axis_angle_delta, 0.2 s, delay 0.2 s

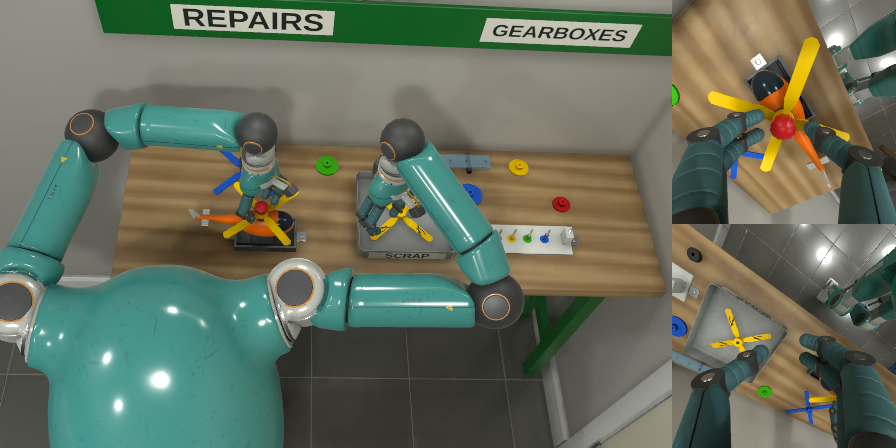R 263 -402 194, 0 0 -100, -54 84 0, 34, tips 0 -26 146, 12 25 147, -12 25 147. L 349 -173 117, 0 -1 -100, -76 65 -1, 43, tips 0 31 146, 12 -30 147, -12 -30 146. Base. Camera -440 -170 1342, 51 -10 -85, -9 -99 7

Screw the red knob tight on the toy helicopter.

right gripper: 3.4; thumb: 0.0 -0.1 0.0; index: 0.0 0.0 0.0; middle: 0.0 0.1 0.0
left position: -0.1 0.1 2.3; gripper: 4.4; thumb: 0.0 0.0 0.0; index: 0.0 0.0 0.0; middle: 0.0 0.0 0.0
base: 0.0 0.0 0.0
